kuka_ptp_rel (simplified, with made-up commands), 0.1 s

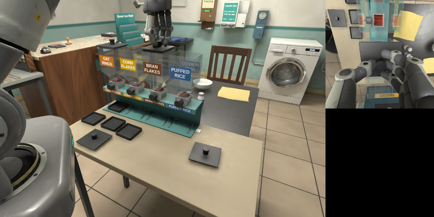R joints -28 35 28 66 -45 96 -11, 531 447 390, 4 3 -100, 82 57 5, 18, tips 0 -19 175, 30 12 176, 0 22 179, -30 14 176. Torso joints 756. Base. Camera 224 -300 512, 35 80 -48, 91 -40 0

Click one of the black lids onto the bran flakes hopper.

PTP_REL {A1 0.09, A2 0.07, A3 0.03, A4 0.62, A5 0.27, A6 -0.86, A7 0.48}
GRIP(2.7)
